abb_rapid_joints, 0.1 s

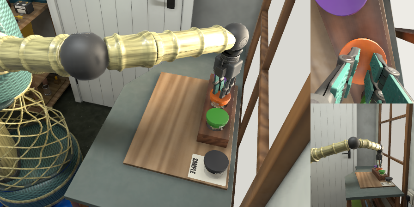R joints 122 52 43 70 115 78 -11, 845 -588 932, 1 0 -100, 31 -95 0, 20. Torso joints 534. Camera 301 -1176 1631, 29 64 -71, 91 -41 1
MoveAbsJ [122.5,52.3,43.0,70.5,115.3,78.1,-10.5], vmax, fine, tool0;
g_MoveTo 19.8;
Set_torso [533.7];

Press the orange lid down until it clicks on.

MoveAbsJ [122.0,52.4,42.9,70.7,115.2,77.5,-10.4], vmax, fine, tool0;
